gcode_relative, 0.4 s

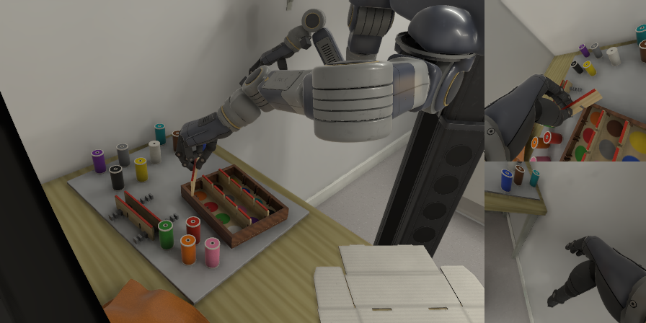R 324 -316 112, 0 0 -100, 100 0 0, 96, tips 15 -12 123, 21 106 124, 4 106 125, -13 107 122, -28 104 102. L 498 172 127, 13 1 -99, -99 -4 -13, 0, tips 15 -39 124, 24 -52 125, 6 -52 125, -10 -42 56, -22 -42 51. Base. Camera 384 872 627, 1 -82 -57, -100 -5 5

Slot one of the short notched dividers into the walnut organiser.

T2 G91 G1 X-18.8 Y-10.6 Z0.1 A-0.2 B-0.1 C-16.9 S0.0
